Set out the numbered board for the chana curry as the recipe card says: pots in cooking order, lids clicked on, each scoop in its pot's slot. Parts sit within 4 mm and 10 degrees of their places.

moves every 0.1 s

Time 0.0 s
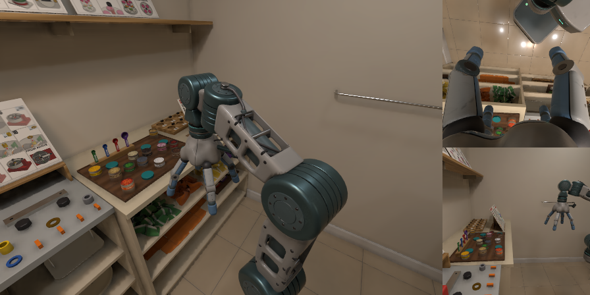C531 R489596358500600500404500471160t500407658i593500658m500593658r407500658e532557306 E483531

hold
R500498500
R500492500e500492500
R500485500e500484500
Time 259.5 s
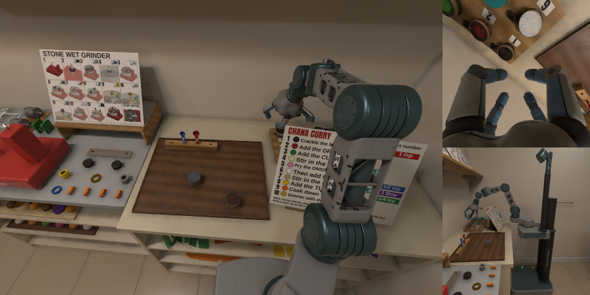C548 R557636416493591542400491503054t500463657i536500657m500537658r463500657e566556319 E505548

R443499510501500498500
R443500506501500498500
R443500501501501498500
R442499496502501498500
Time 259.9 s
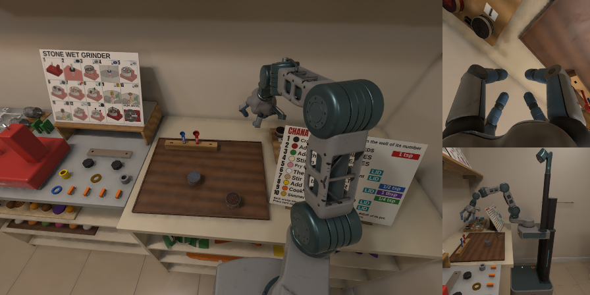C548 R533636418495590543400493504054t500463657i536500657m500537658r463500657e553556323 E505548

R443499493502501498500
R444500489501500498500
R444501485501500498500
R445500483501501498500
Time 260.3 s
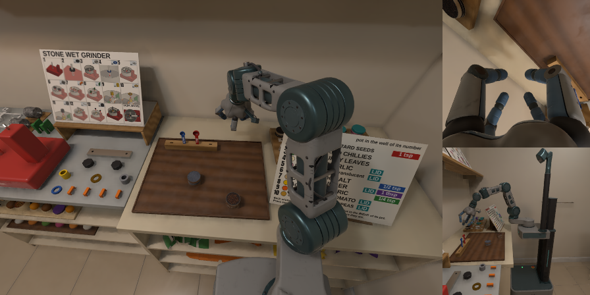C548 R513636414498589545400495504054t500463657i536500657m500537658r463500657e541556322 E505548

R445500482501501498500
R445500482501500498500
R445500481501500498500
R447500482
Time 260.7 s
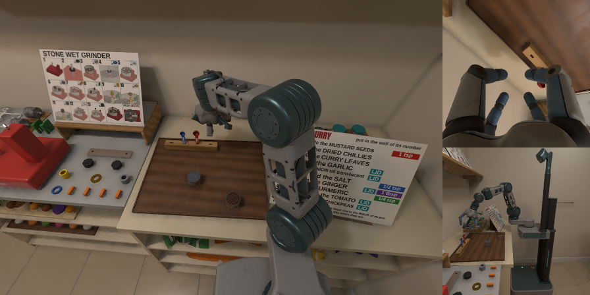C548 R490636407500589546400498505054t500463657i536500657m500537658r463500657e528557320 E505548

R448503482501500499500
R459508486501501499500
R475516492
R490516497500500499500
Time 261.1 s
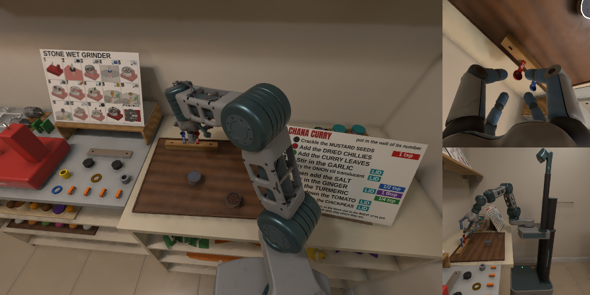C548 R473641401502588547400499506054t500463657i537500657m500537658r463500657e516559320 E505548

R498509499
hold
hold
hold
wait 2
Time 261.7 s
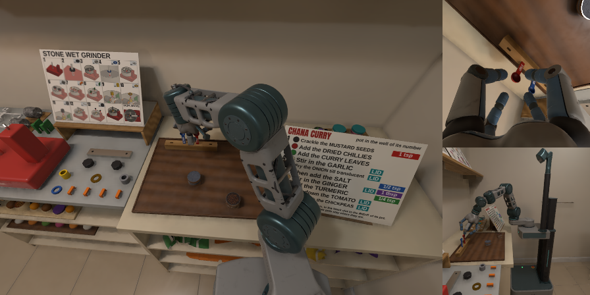C548 R473642400502588547400500505054t500463657i536500657m500537658r463500657e515559320 E505548

R500508504t500504500i495500500m500495500r504500500
R500515508501501501500
R500519510501502501500m500495500r504500500
R500517509501502501500t500504500i495500500m500495500r504500500
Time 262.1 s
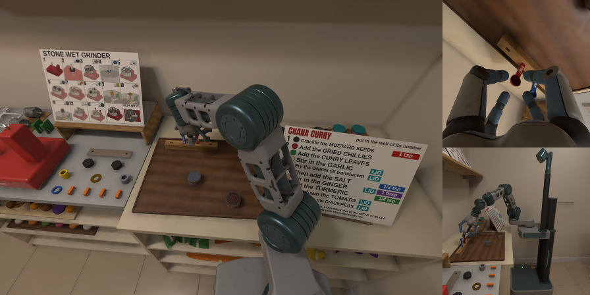C548 R473647403502588547400499507046t500467657i532500657m500532658r467500657e513561322 E505548

R501514507r504500500
R501510506501501501500t500501500i499500500m500499500r501500500
R501506503t500506498i489500496m500488496r511500497
R500502501t500502500i499500500m500499500r502500500
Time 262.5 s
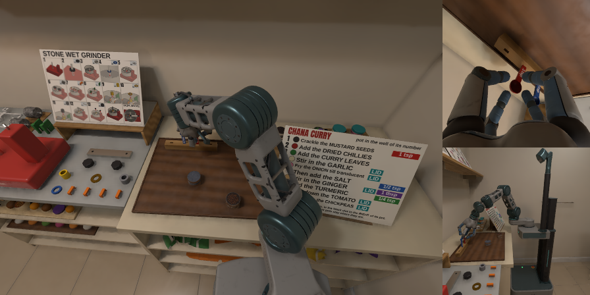C548 R473651405502588548400498508038t500471657i528500657m500528657r471500657e512563325 E505548

Rt500507498i488500496m500488495r511500496
Rt500497501i503500501m500503501r497500501
Rt500498502i504500502m500505502r496500502
Rt500501502i501500503m500501503r499500503
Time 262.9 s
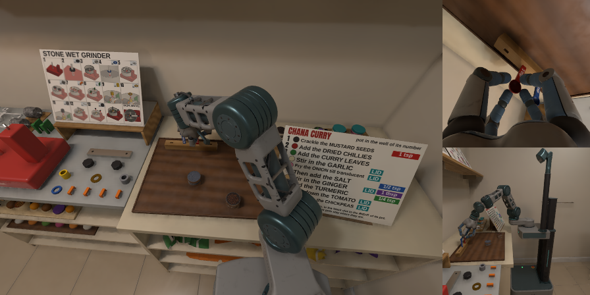C548 R473651406502588548400498508031t500473656i523500655m500523655r476500655e512563325 E505548

hold
Rt500506500i496500500m500495500r504500500
Rt500506500i494500500m500494500r505500500
Rt500506500i494500500m500494500r505500500
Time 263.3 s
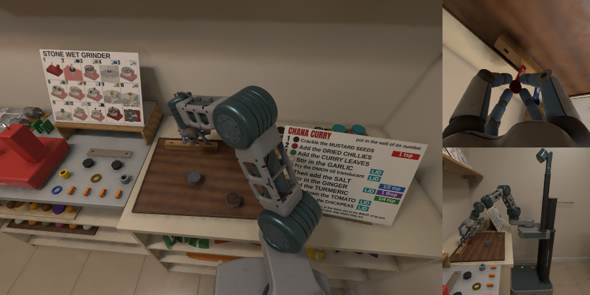C548 R473651406502588548400498508026t500477658i522500658m500522658r477500658e512563325 E505548

Rt500500499i495500500m500499500r505500500
Ri494500500m500500499r500500499
Ri494500500
Ri494500500r499500499
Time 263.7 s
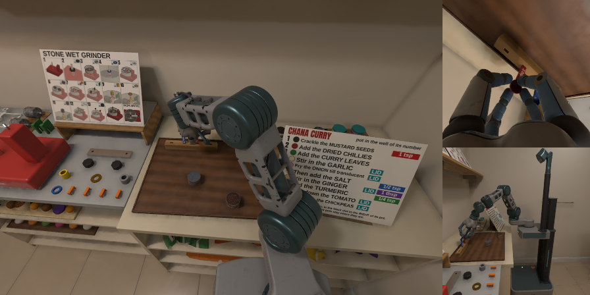C548 R473651405502588548400498508027t500477657i515500658m500523658r478500658e512563325 E505548

Ri494500500
Ri494500499
Rt500502499i495500497m500494497r504500498
Rt500508497i489500493m500486494r512500495
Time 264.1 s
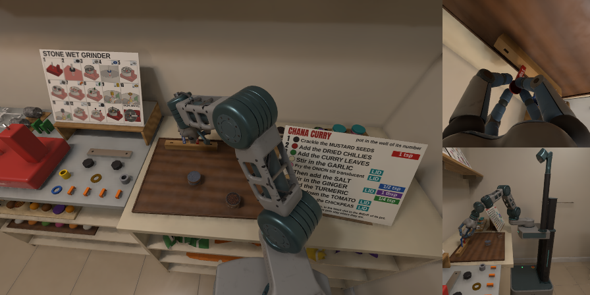C548 R473651405502588548400498508027t500477657i510500658m500522658r477500657e512563325 E505548

Rt500512494i483500488m500480490r520500490
R500498500t500510495i485500491m500483492r517500492
R500496500
R500490500t500509496
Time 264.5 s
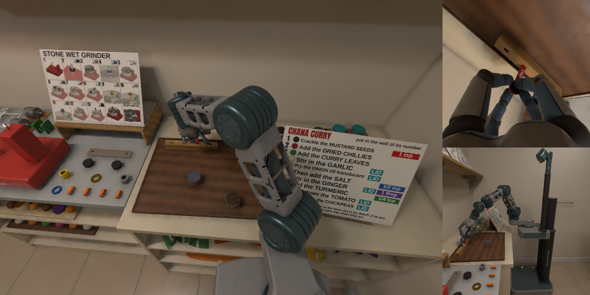C548 R473651405502588548400498508023t500479656i509500656m500520657r479500657e512563325 E505548

R500485500
R500479500
R503478501
R517481504e516496498
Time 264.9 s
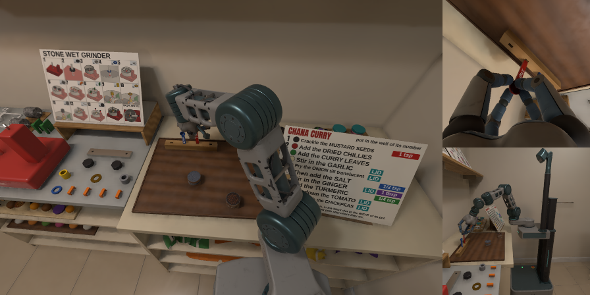C548 R473643406502588548400498508023t500479656i509500656m500520657r479500657e514561323 E505548

R532487507499500500500
R546493510499499500500t500510496m499483492r517500492
R551497511499499500500t500509496i487500492m499484492r516500492
R552499512499499500500m499484492
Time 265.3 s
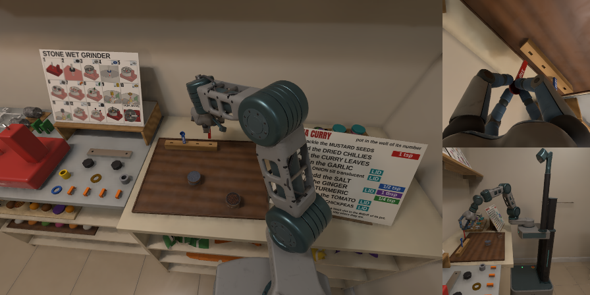C548 R489639409502588548400498507023t500479656i509500656m500520657r479500657e526558323 E505548

R554499512498499500500m499484492
R554500512
R553500511499499500500i487500493m499484492
R552499511499498500500m499484492
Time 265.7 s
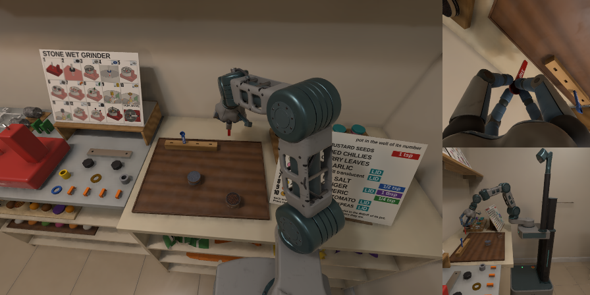C548 R511639414501589546400499506023t500479656i509500656m500520657r479500656e538557323 E505548

R553499512m499484492
R553499512499499500500t500510496i486500492m498483492r517500492
R553499512499499500500t500509496i487500493m498484492r516500492
R553499511499499500500t500510496i486500492m498483492r517500492
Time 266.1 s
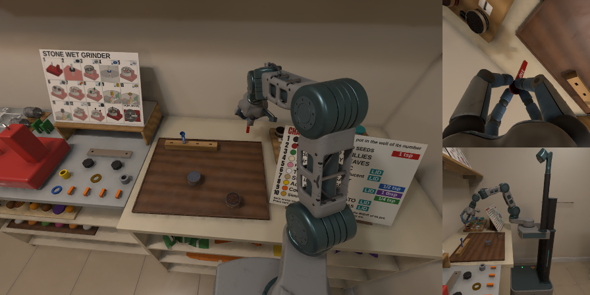C548 R533639419501589545400499504023t500479656i509500656m500520657r479500656e549557324 E505548

R554500511499499500500m498483491
R553500512499499500500m498483491
R553499512499499500500t500510495m498483491
R553499512499499500500t500512494i484499490m498480490r520499490
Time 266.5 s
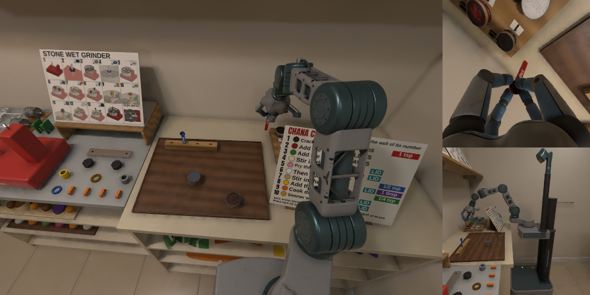C548 R552639423500590543400499502023t500479656i509500656m500520657r479500656e559559327 E505548

R553499512t500509496i488499493m498484492r516499492
R551500511499499500500t500511495i485499492m498482491r519499491
R547500510t500510495i487499492m498483491r518499491
R537501508500499500500t500509496i488499493m498484492r516499492
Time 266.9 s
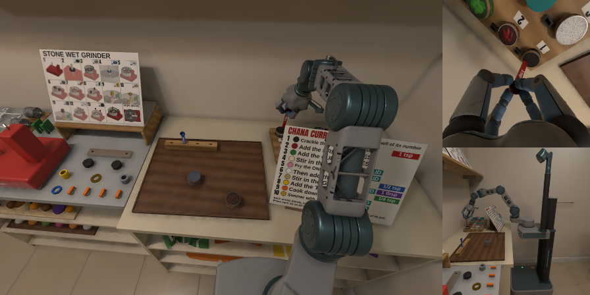C548 R576639429500591541400499501022t500479656i509500656m500520657r479500656e569563332 E505548

R525503506i488499493m498484492r516499492
R512502503i488499493m498484492r517499492
Ri488499493m497484492r517499492
Ri488499493m497484492r517499492
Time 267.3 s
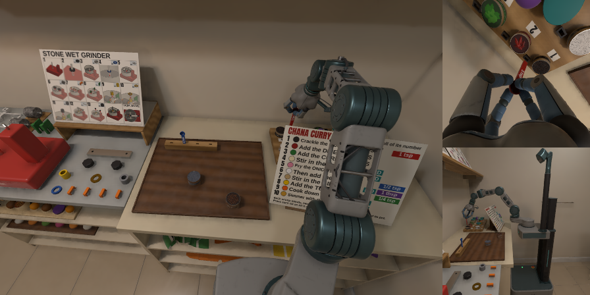C548 R583640430499591542400499500023t500479656i509500656m500520657r479500656e573565333 E505548

Ri488499493m497484492r517499492
Rm497484492r517499492
R500503499501500500500i488499494m497484492r517499492
R501508497504500501500i488499494m497484492r517499492
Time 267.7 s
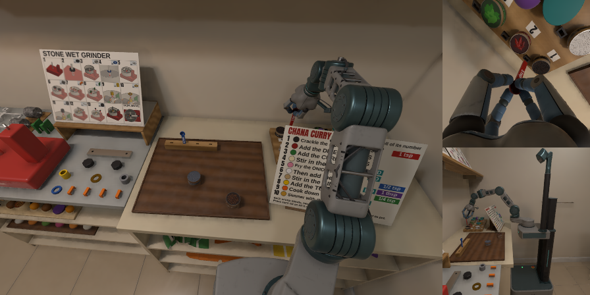C548 R583640430499590543400499500023t500479656i509500657m500520657r479500656e573565333 E505548

R502511496505500501500i489499494m497484492r517499492
R501510497503500501500t499510495i487499492m497483491r518499491
R499506499i489499493m497484492r517499491
Ri489499493m497484492r517499491
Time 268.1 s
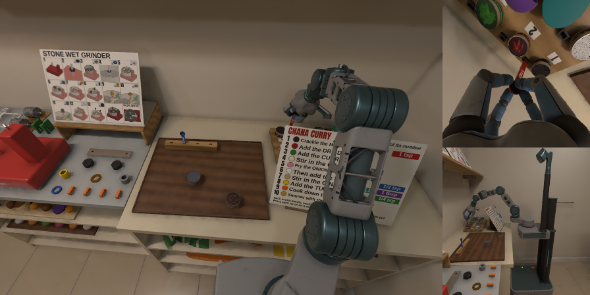C548 R583644429498589546400498500023t500479656i509500656m500520657r479500656e574564331 E505548

Ri489499494m497484492r517499492
Ri489499494m497484492r517499492
Ri489499494m497484492r517499492
Ri489499494m497484492r517499491
R499501501i489499494m497484492r517499491
R499503502i489499494m497484492r517499491
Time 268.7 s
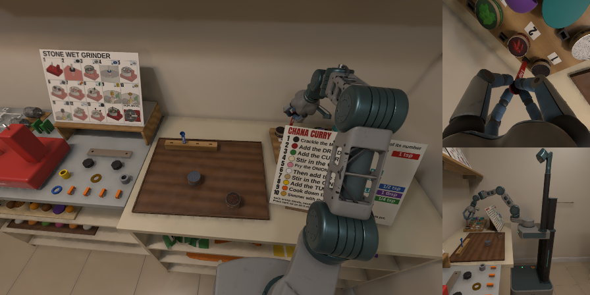C548 R583644430498589546400498500023t500479656i509500656m500520657r479500656e574564331 E505548

R498503503i489499494m497484492r517499491
R499502502i489499495m497484492r517499492
R499502501i489499495m497484492r517499492
R500503501i489499494m497484492r518499491
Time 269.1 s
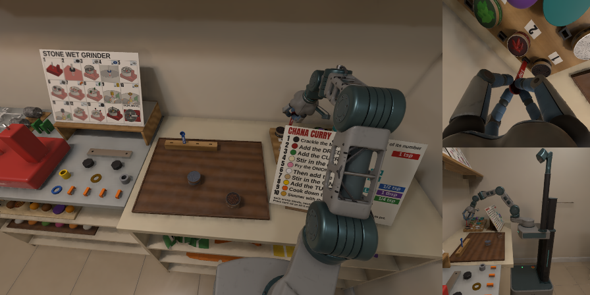C548 R583645430498589546400498500023t500479656i509500657m500520657r479500656e574565332 E505548

R500505500i489499494m497484492r518499491
R500505499i490499494m497484492r518499491
R500503499i490499494m497484492r518499491
R500501500i490499494m497484492r518499491
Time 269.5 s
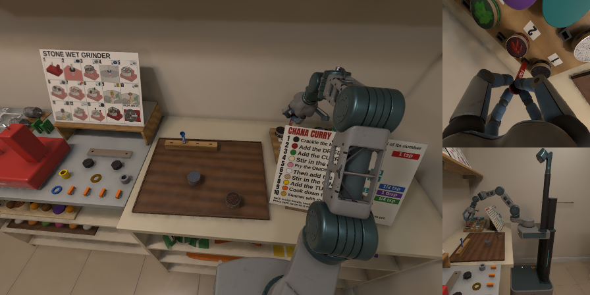C548 R583647430498589546400498500023t500479656i509500656m500520657r479500656e574565333 E505548

Ri490499495m497484492r518499491
Rt499510496i490499495m496484492r518499491
Rt499510496i490499495m496484492r518499491
R501502499t499510496i490499495m496484492r518499491
R502506498501500500500i490499495m496484492r518499491
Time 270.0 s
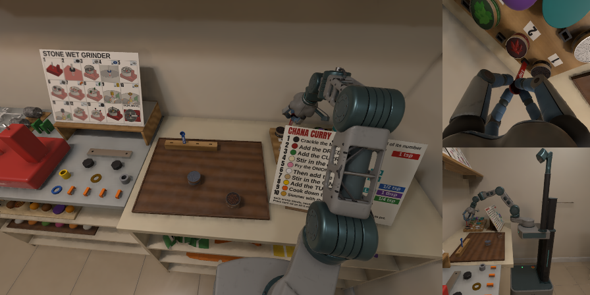C548 R583648430498589546400498500023t500479657i509500657m500520657r479500656e574565333 E505548

R502509498t499510495i490499495m496484492r518499491
R501509499t499510495i490499495m496484492r518499491
R500507500t499510495i490499495m496484492r518499491
Rt499510495i490499495m496484492r518499491
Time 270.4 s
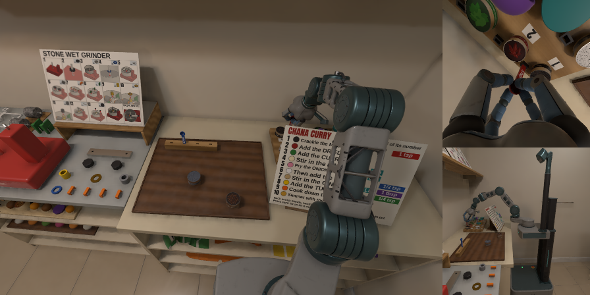C548 R583651430498588547400498500023t500479656i509500657m500520657r479500656e575566333 E505548

Ri489499494m496483491r520499490
R501501500t499512494i487499492m496480489r522499488
Rt499514493i484499491m496478488r524499487
Rt499511495i487499493m497482491r519499490
Rt500504498i496500498m499494497r507500497
Rt500499500i501500500m500501500r499500500
Rt500497500i504500500m500503500r497500500
Rt500495500i506500500m500505500r495500500
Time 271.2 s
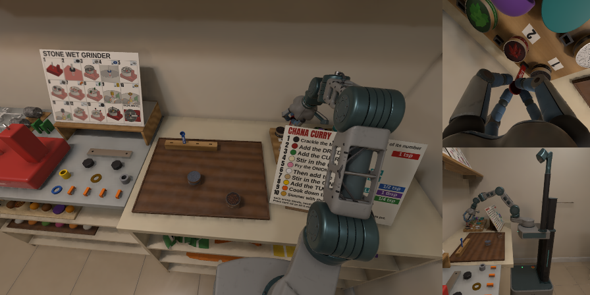C548 R584651430498588547400498500026t500477656i510500656m500522657r477500657e575566333 E505548

Rt500490500i522500500m500509500r491500500
Rt500493501i520500501
Rt500497501i514500501m500505500r496500501
R500498499
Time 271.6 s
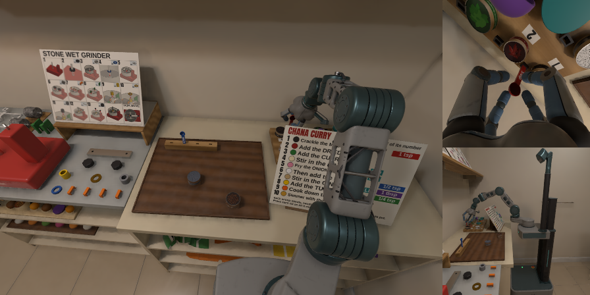C548 R584651430498588547400498500042t500469657i528500657m500530657r469500657e575566333 E505548

R500489495i501500500
R497479491
R483478490499500500500
R465484491498500500500
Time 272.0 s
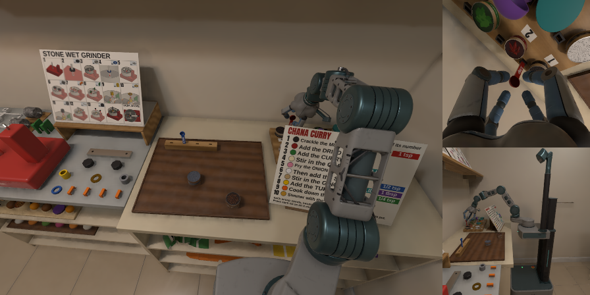C548 R581644427498588547400498501042t500469657i530500657m500531657r469500658e573562329 E505548

R451492492498500500500
R447497491498500500500
R446499490497501500500
R445500490497501500500
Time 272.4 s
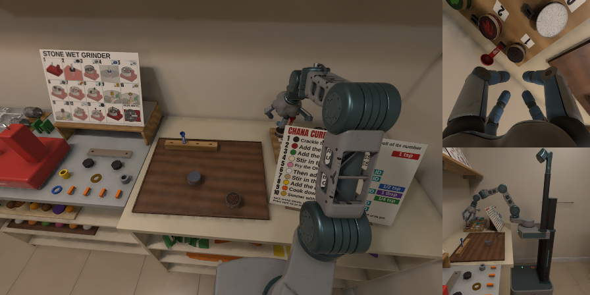C548 R563642423498589545400498501042t500470657i530500657m500531657r469500658e563559326 E505548

R444500491497500499500e475498499
R446500491497500499500
R447500490497501500500
R445500490497501500500
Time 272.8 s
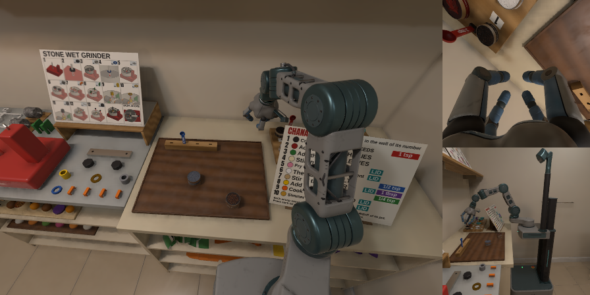C548 R541642419499591541400499502042t500470657i530500657m500531657r469500658e552558326 E505548

R444500490496500500500
R446500491497500500500
R447500491497501500500
R445499490497501499500
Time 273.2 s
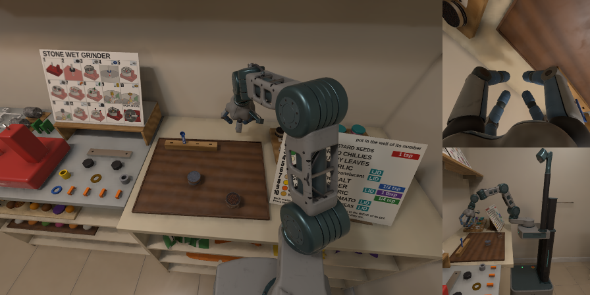C548 R515642414500593537400498503042t500470657i530500657m500531657r469500658e540559327 E505548

R445500491497500499500
R446500491497500500500
R447500491497501500500
R446500490
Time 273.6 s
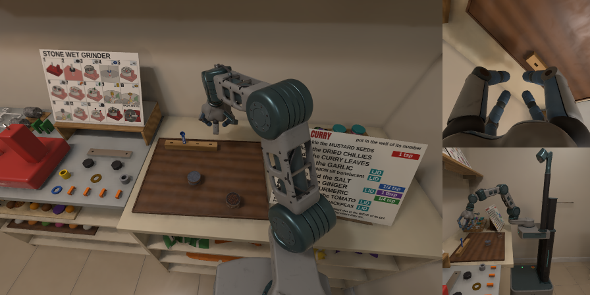C548 R493642410501595532400499504042t500470657i530500657m500531657r469500658e526561329 E505548

R445500490498500500500
R446500490497500500500
R448500491
R451500492498501500500
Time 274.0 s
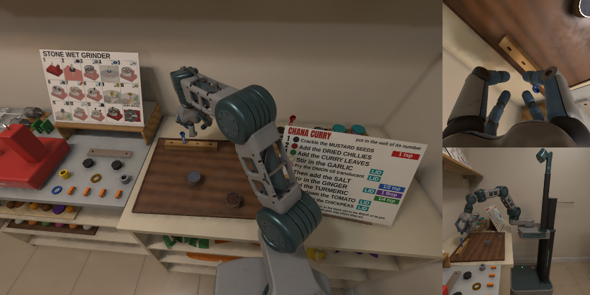C548 R470642406501596529400500505042t500470657i530500657m500531657r469500658e511566330 E505548

R460499493
R472500496499500500500
R486500498
hold
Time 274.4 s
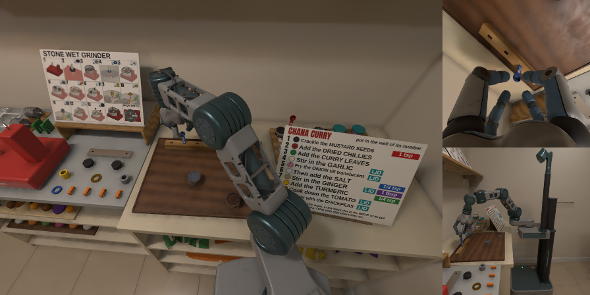C548 R458642404501596527400500505042t500470657i530500657m500531657r469500658e501570331 E505548

hold
hold
hold
R500508501500501500500t500504500i495500500m500496500r505500500
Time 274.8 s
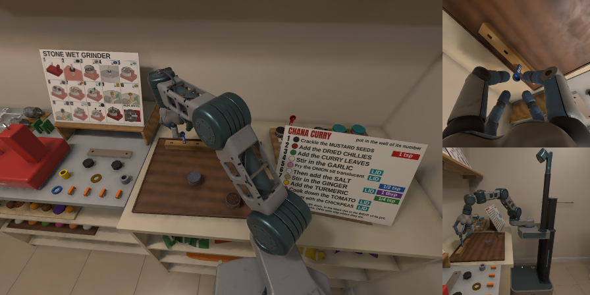C548 R458642404501596527400500505042t500470657i530500657m500531657r469500658e501570331 E505548

R500516502501502500500
R500519503501502500500i496500500m500496500
R500516503501502500500t500507497i490500496m500490496r511500496
R501513503500502500500t500501500i499500500m500499500r502500500
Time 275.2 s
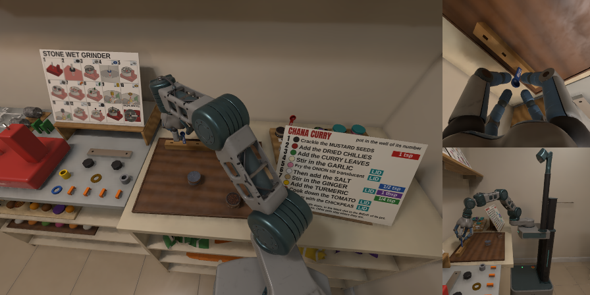C548 R458649405502596528400500508032t500475657i525500657m500525657r475500657e500572332 E505548

R500512503i501500501r499500501
R500507502500501500500i504500502
Rr497500501
hold
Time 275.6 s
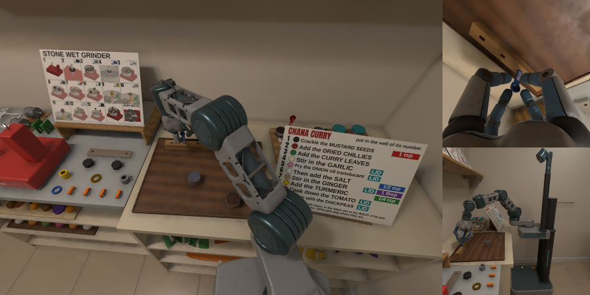C548 R458652406503596528400500509032t500474657i525500657m500526657r475500658e499574333 E505548

hold
hold
Rt500505500i495500500m500496500r506500499
hold
Rt500505500i495500500m500496500r506500500
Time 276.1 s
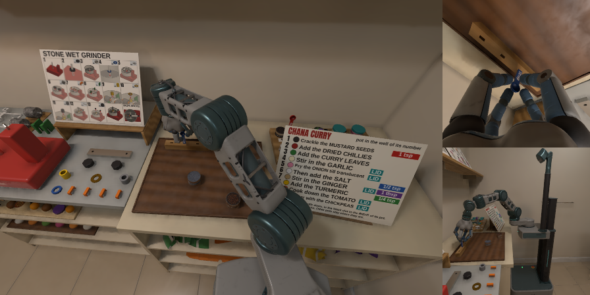C548 R458652406503596528400500509027t500478657i522500658m500524657r478500657e499574333 E505548

Rt500505500i495500500m500496500r505500500
Rt500505500i495500500m500496500r504500500
Rt500505500i495500500m500496500r505500500
Rt500499500i495500500m500501500r500500499
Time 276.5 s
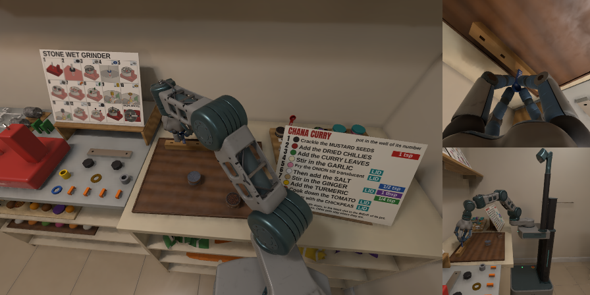C548 R458652406503596528400500509020t500482658i516500658m500521658r482500658e499573333 E505548

Ri495500500
Ri495500500r500500499
Ri495500500
Ri495500500r500500501
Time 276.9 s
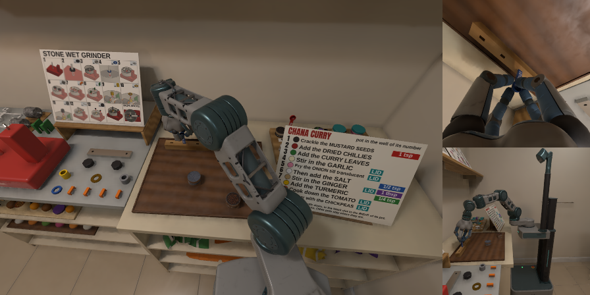C548 R458652406503596528400500509023t500480658i512500658m500522658r481500657e499574333 E505548

Ri494500500
Rt500506497i492500495m500491496r508500496
Rt500512494i484500489m500482491r518500490
R501498501t500516491i478500483m500476487r525500485
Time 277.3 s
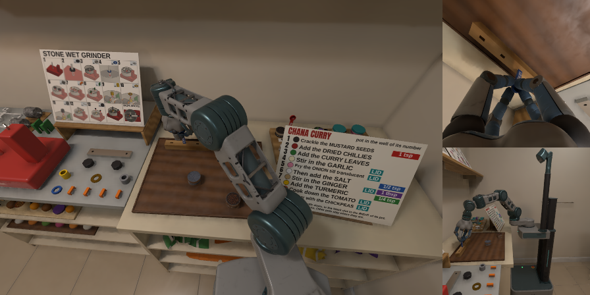C548 R458652406503596528400500509018t500483656i508500657m500520656r482500657e499574333 E505548

R501496501t500515492i479500485
R500490500t500514493m500478488r523500487
R500484499
R500479500
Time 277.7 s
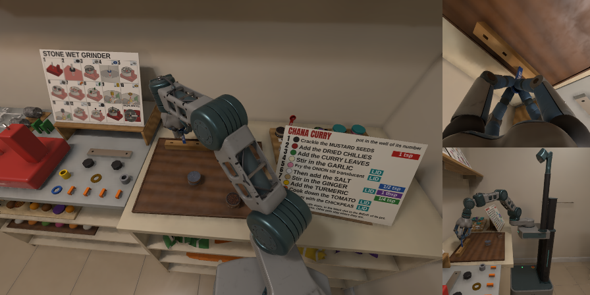C548 R458647406503596528400500509017t500483656i507500656m500520656r482500657e499573332 E505548

R503477500
R517481503
R533486506
R547492509499499500500
